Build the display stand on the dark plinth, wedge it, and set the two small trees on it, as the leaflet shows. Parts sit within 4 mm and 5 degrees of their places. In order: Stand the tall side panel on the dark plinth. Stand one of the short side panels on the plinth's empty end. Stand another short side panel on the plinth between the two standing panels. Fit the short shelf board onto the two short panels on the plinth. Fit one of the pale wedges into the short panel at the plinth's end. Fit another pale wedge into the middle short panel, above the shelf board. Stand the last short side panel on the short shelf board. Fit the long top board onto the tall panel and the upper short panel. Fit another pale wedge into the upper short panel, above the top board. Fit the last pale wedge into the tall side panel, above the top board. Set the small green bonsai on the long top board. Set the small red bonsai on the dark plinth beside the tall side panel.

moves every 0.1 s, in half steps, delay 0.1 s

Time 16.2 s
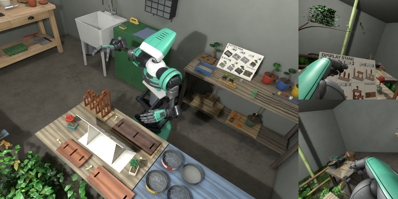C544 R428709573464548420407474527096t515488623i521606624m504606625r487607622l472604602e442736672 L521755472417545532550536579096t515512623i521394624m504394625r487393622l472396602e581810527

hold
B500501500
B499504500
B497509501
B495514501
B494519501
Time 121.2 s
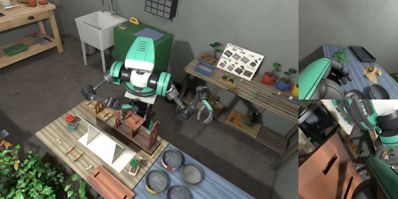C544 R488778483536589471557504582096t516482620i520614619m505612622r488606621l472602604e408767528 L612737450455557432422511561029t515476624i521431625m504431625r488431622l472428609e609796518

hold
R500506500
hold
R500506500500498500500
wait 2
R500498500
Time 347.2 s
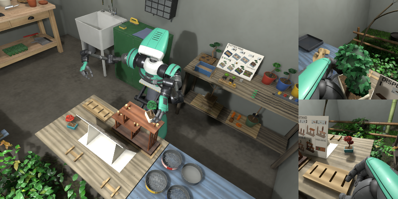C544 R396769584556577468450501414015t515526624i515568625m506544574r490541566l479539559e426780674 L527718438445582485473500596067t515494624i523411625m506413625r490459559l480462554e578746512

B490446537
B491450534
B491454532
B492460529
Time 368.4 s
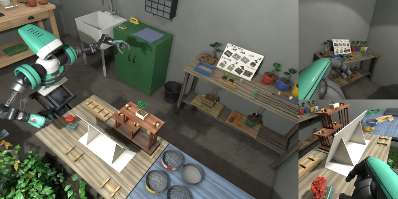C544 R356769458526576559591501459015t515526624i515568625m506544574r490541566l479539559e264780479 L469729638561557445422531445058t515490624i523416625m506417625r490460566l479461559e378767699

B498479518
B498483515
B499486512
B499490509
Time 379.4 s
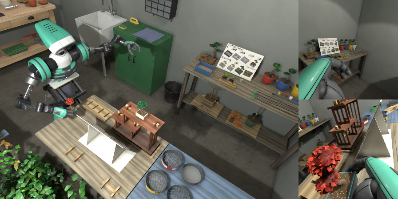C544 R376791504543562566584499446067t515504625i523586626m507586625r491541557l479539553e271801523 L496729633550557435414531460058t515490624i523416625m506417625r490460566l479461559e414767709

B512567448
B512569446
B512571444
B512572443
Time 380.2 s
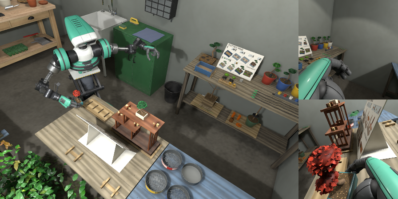C544 R382791527561562549564499423067t515504625i523586626m507586625r491541557l479539553e288801577 L537729613528557423406531489058t515490624i523416625m506417625r490460566l479461559e481767710

B513574442
B513572443
B512571444
B512570445
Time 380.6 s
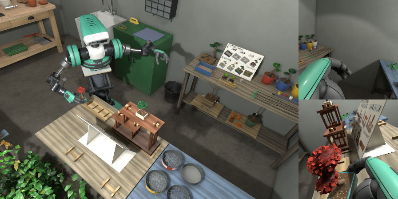C544 R388791538568562539550499413067t515504625i523586626m507586625r491541557l479539553e304801603 L555729598515557419405531505058t515490624i523416625m506417625r490460566l479461559e516767703

B511568446
B511565449
B511562451
B510560453
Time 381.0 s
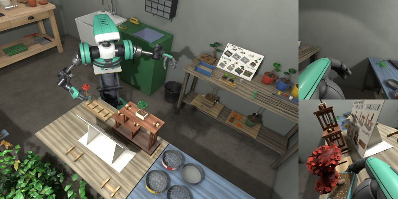C544 R395791547573562528537499407067t515504625i523586626m507586625r491541557l479539553e322801624 L569729581503557418407531519058t515490624i523416625m506417625r490460566l479461559e546767691

B509557455
B508553459
B508549462
B507545465
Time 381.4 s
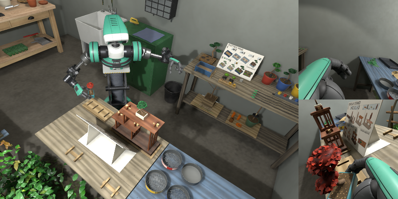C544 R402791554576562519525499403067t515504625i523586626m507586625r491541557l479539553e339801640 L579729566492557418410531530058t515490624i523416625m506417625r490460566l479461559e570767677

B506540468
B505535472
B504531476
B504526480
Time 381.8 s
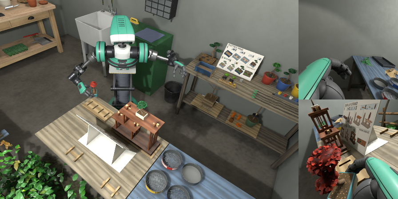C544 R407791558578562512516499401067t515504625i523586626m507586625r491541557l479539553e353801650 L584729554485557419413531538058t515490624i523416625m506417625r490460566l479461559e587767665

B503521484
B502515488
B501510492
B501505496
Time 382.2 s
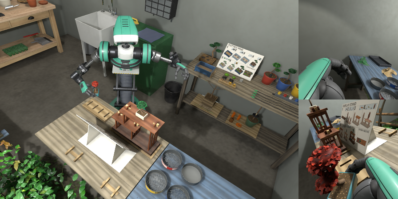C544 R410791559578562509512499401067t515505625i523586626m507586625r491541557l479539553e360801654 L587730549482557420415531542058t515490624i523416625m506417625r490460566l479461559e595767658

B501503497
B501506495
B501512491
B502518486
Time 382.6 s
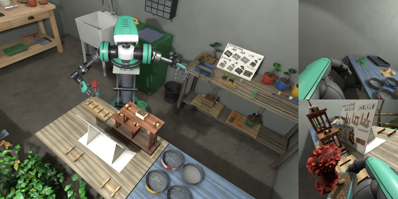C544 R409791560578562508511499401067t515504625i523586626m507586625r491541557l479539553e362801655 L586729547481557420415531543058t515490624i523416625m506417625r490460566l479461559e597767656

B503523482
B504528478
B505533474
B506538469
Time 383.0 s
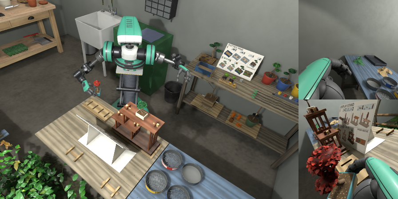C544 R413791562579562504506499400067t515505625i523586626m507586625r491541557l479539553e370801659 L589729541477557421417531546058t515490624i523416625m506417625r490460566l479461559e604767649

B506543466
B507548463
B508552459
B509556456
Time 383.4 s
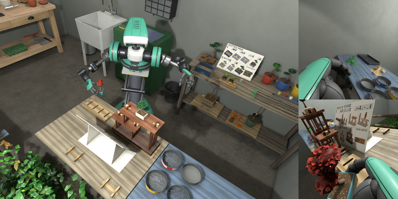C544 R420791566579562496495499400067t515504625i523586626m507586625r491541557l479539553e385801666 L593729526469557424423531555058t515490624i523416625m506417625r490460566l479461559e618767635

B510559453
B511562451
B511565448
B511567446
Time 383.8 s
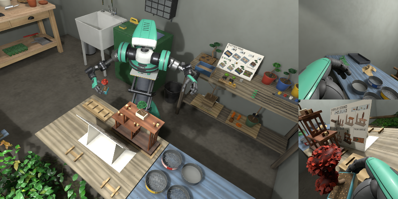C544 R429791570577562485482499402067t515505625i523586626m507586625r491541557l479539553e408801674 L595729507459557429431531565058t515490624i523416625m506417625r490460566l479461559e634767612

B512569444
B512571443
B513573442
B513574442
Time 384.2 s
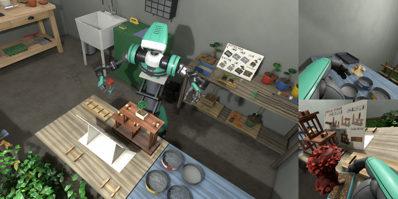C544 R441791573574562473467499406067t515504625i523586626m507586625r491541557l479539553e436801679 L594729484448557436442531575058t515490624i523416625m506417625r490460566l479461559e649767582

B513574441
B513574441
B513574441
B513573442
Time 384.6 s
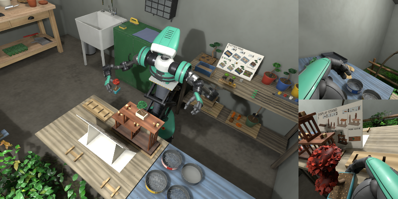C544 R454791573568562461451499413067t515504625i523586626m507586625r491541557l479539553e466802679 L590729460438557446455531584058t515490624i523416625m506417625r490460566l479461559e660767548

B512572443
B512570444
B511568446
B511565448
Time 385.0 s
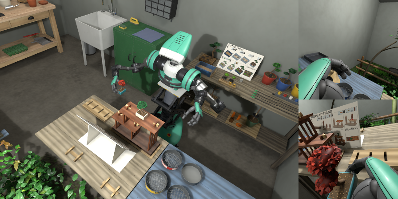C544 R464791572562562452439499420067t515504625i523586626m507586625r491541557l479539553e495802674 L584729441431557455468531589058t515490624i523416625m506417625r490460566l479461559e666767513

B510563450
B510560452
B509557455
B509553459
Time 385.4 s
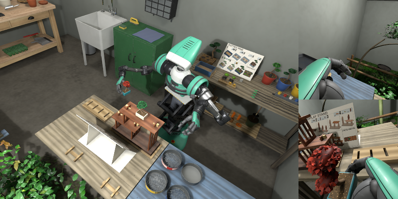C544 R476791569554562443428499431067t515504625i523586626m507586625r491541557l479539553e520801666 L573729421425557467482531593058t515490624i523416625m506417625r490460566l479461559e666767483

B508548462
B507544465
B506539468
B505535472
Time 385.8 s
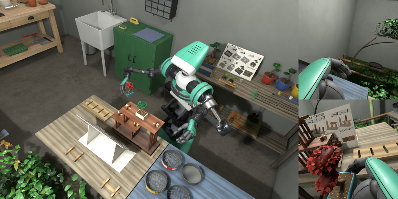C544 R483791566547562437421499439067t515504625i523586626m507586625r491541557l479539553e538801657 L564729408422557475492531595058t515490624i523416625m506417625r490460566l479461559e663767459

B504529477
B503524481
B502519485
B502514489
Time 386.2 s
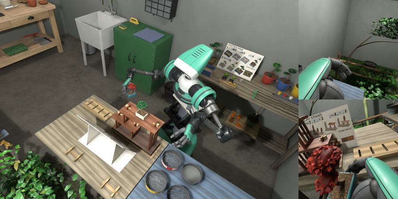C544 R487791564543562434417499444067t515504625i523586626m507586625r491541557l479539553e549801651 L558729401420557480498531595058t515490624i523416625m506417625r490460566l479461559e659767444

B501508494
B500503498
B497504499
B494510499
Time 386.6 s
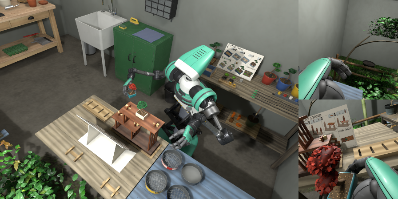C544 R488791563542562434416499446067t515505625i523586626m507586625r491541557l479539553e552801649 L556729399420557481500531595058t515490624i523416625m506417625r490460566l479461559e658767440

B490517497
B487524496
B483529495
B480534495
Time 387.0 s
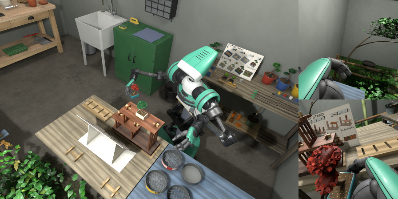C544 R495791560542562433416499446067t515505625i523586626m507586625r491541557l479539553e559801646 L562729396420557482501531595058t515490624i523416625m506417625r490460566l479461559e663767436

B478538494
B476542493
B474545493
B473547493
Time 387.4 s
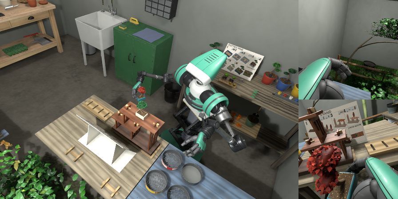C544 R511791553540562432415499448067t515505625i523586626m507586625r491541557l479539553e575801637 L574729387420557483502531595058t515490624i523416625m506417625r490460566l479461559e676767426

B473548492
B472548492
B472548492
B473546493
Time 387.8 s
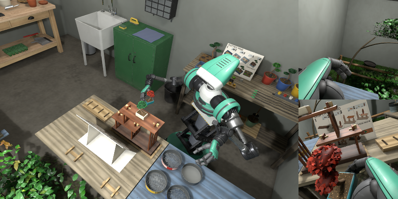C544 R530791543539562432414499450067t515505625i523586626m507586625r491541557l479539553e595801626 L590729376419557485504531595058t515490624i523416625m506417625r490460566l479461559e692767413

B475544493
B477541494
B479537494
B482531495
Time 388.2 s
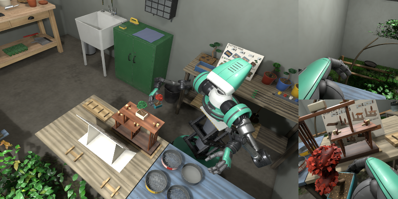C544 R547791533537562431413499451067t515504625i523586626m507586625r491541557l479539553e614801616 L604729366419557487506531595058t515490624i523416625m506417625r490460566l479461559e706767400

B485526496
B488520497
B491514497
B495508498
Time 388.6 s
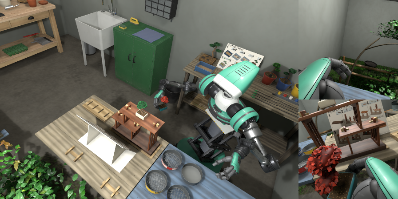C544 R556791528537562431412499452067t515504625i523586626m507586625r491541557l479539553e626801609 L611729359419557488507531595058t515490624i523416625m506417625r490460566l479461559e715767392

hold
hold
hold
hold
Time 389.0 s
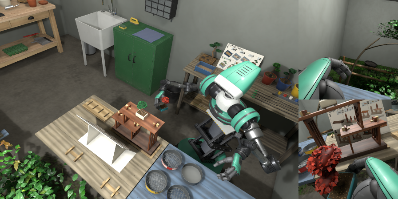C544 R557791528537562430412499453067t515505625i523586626m507586625r491541557l479539553e628801608 L612729359419557488508531595058t515490624i523416625m506417625r490460566l479461559e717767391

hold
R498500487500510500500
R492506472500520500500
R488512458500530500500
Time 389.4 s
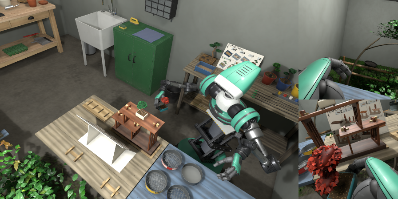C544 R557791526534562429410499456067t515504625i523586626m507586625r491541557l479539553e628802608 L612729359419557488508531595058t515490624i523416625m506417625r490460566l479461559e717767391

R487514449498536499500
R487514445498538499500
R487512443498540499500
R487512443500540500500
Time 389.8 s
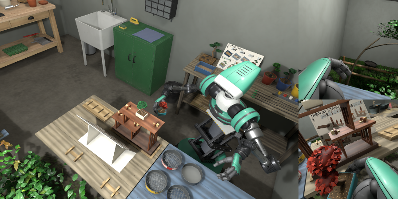C544 R553795516516561422402499479067t515504625i523586626m507586625r491541557l479539553e630804606 L612729359419557488508531595058t515490624i523416625m506417625r490460566l479461559e717767391

R485512442499540502500
R485514442497540501500
R486512441498540499500
R486512441500540500500
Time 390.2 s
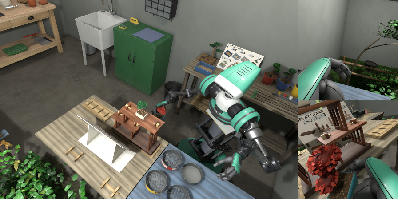C544 R550798504494560420400499507067t515504625i523586626m507586625r491541557l479539553e629810596 L612729359419557488508531595058t515490624i523416625m506417625r490460566l479461559e717767391

R486512441500540500500
R486514441500540500500
R486514441500540500500
R486512441499540502500
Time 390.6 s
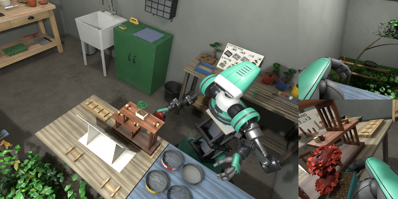C544 R546800492473560424406500534067t515504625i523586626m507586625r491541557l479539553e629818578 L612729359419557488508531595058t515490624i523416625m506417625r490460566l479461559e717767391

R484512440499540502500e481500422
R475514435499534502500e454482441
R466516430500528500500e437470450
R457518427e433462455
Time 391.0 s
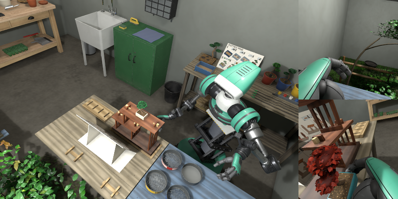C544 R541804479454559433418500557067t515504625i523586626m507586625r491541557l479539553e625818562 L612729359419557488508531595058t515490624i523416625m506417625r490460566l479461559e717767391

R452516429500506500500e433456465
R451514438e437452473
R457510446e443452475
R464508455e455458477
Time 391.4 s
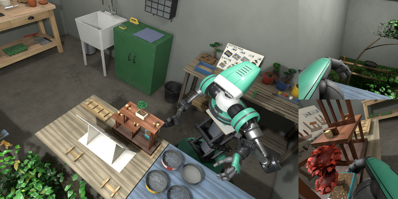C544 R531807465451559436421500561067t513505625i523586626m507587625r491541557l479539553e612809553 L612729359419557488508531595058t515490624i523416625m506417625r490460566l479461559e717767391

R473506460l500499501e473468474
R485502476
Rt501521499
R502498501
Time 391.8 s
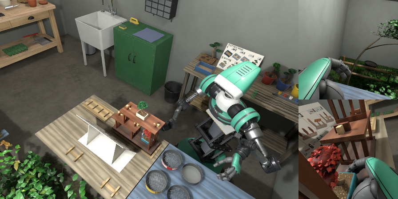C544 R526808458451559436420501561067t514505625i523586626m507586625r491541557l479538554e605803548 L612729359419557488508531595058t515490624i523416625m506417625r490460566l479461559e717767391

hold
hold
hold
hold
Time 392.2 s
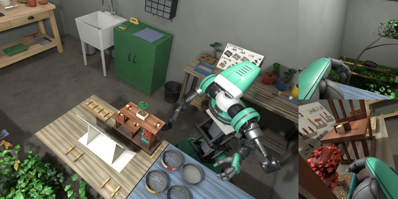C544 R526808458451559435420501560067t513505625i523586626m507586625r491541557l479538554e605803548 L612729359419557488508531595058t515490624i523416625m506417625r490460566l479461559e717767391

R501496503
hold
hold
hold
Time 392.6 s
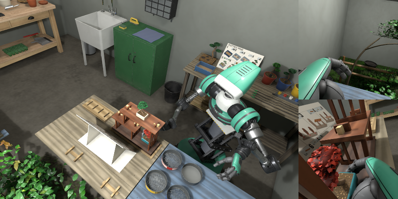C544 R526808458451559435420501561067t513505625i523586626m507586625r491541557l479538554e605803548 L612729359419557488508531595058t515490624i523416625m506417625r490460566l479461559e717767391

hold
hold
hold
R493500502
R487504502500502500500
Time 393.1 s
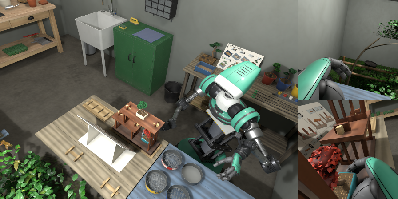C544 R526808459452559435420501560067t513505625i523586626m507586625r491541557l479538554e605803548 L612729359419557488508531595058t515490624i523416625m506417625r490460566l479461559e717767391

R487506502
R494508500
R500508500
R502508501
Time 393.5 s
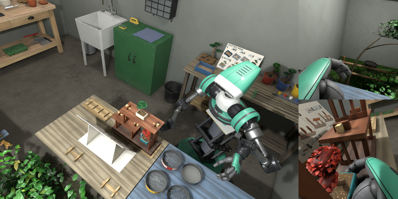C544 R524810459451559436421501561067t513505625i523586626m507586625r491541557l479538554e605802548 L612729359419557488508531595058t515490624i523416625m506417625r490460566l479461559e717767391

hold
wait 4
R500502500
hold
hold
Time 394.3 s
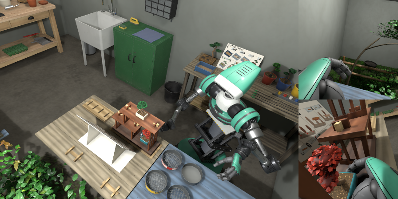C544 R524811459451559436421501561067t514505625i524586626m507586625r491541557l479538554e605803548 L612729359419557488508531595058t515490624i523416625m506417625r490460566l479461559e717767391

Rt500516500i499492500m500491499
Rt500505500i500497500m500497500
Rt500499500i500501500m500501500
Rt500499500
Rt500499500i500502500m500502500
Rt499498500i500503500m500503500
Rt499497500i500504500m500504500
Rt500497500i500504500m500504500r500500501l500500501
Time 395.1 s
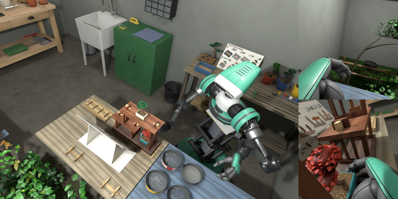C544 R524811459451559436421501561074t514501624i524589626m507590625r491541557l479538554e605803548 L612729359419557488508531595058t515490624i523416625m506417625r490460566l479461559e717767391

Rt500499500i500504500m500504500r500499504l500501503
Rt501500500
Rr500500506l501500502
Rl501500502
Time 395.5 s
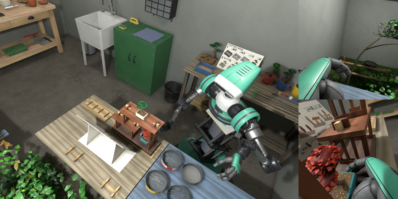C544 R524811459451559436421501561080t515499624i524594626m507594625r491540561l479539557e605803548 L612729359419557488508531595058t515490624i523416625m506417625r490460566l479461559e717767391

Rr499501503
Rm499500500r499500502
Rr500500502l500500501
R499498502r500500502
R503496505l500501501
R513484519
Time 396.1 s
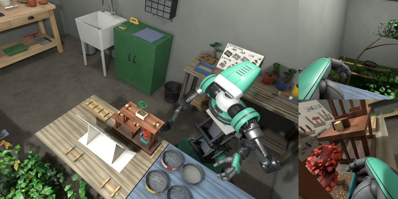C544 R524811459451559436421501561080t515499624i524594626m506594625r490540566l479538559e605803548 L612729359419557488508531595058t515490624i523416625m506417625r490460566l479461559e717767391

R525470533
R532460544
R537454548e500508546
R538446550e498504546
